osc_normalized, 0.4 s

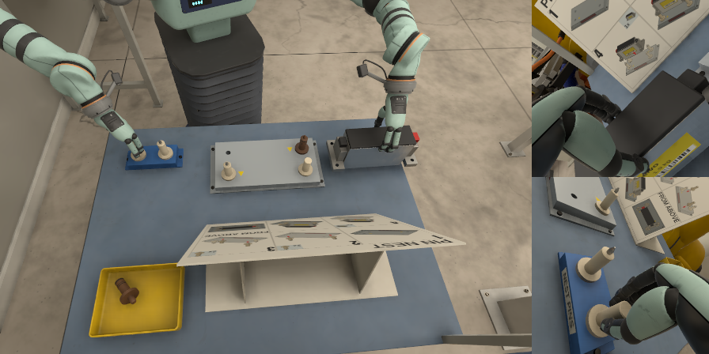R 410 -338 57, 0 -1 -100, 94 34 0, 14, tips 13 26 104, 17 53 105, 4 52 105. L 659 224 109, 0 0 -100, -94 34 0, 49, tips 13 -8 105, 17 -70 106, 3 -71 106. Base. Camera 926 -226 677, -43 22 -87, 42 91 3

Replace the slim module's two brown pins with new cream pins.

[0.000, -0.004, 0.041, 0.000, 0.000, 0.000, 1.00, 0.000, 0.006, 0.002, 0.000, 0.000, 0.000, 0.000, 0.000, 0.000, 0.000, 0.000, 0.000, 0.000, 0.000, 0.000, 0.14, 0.000, 0.000, 0.000, 0.000, 0.000, 0.000, 0.000, 0.000, 0.000, 0.000, 0.000, 0.000]
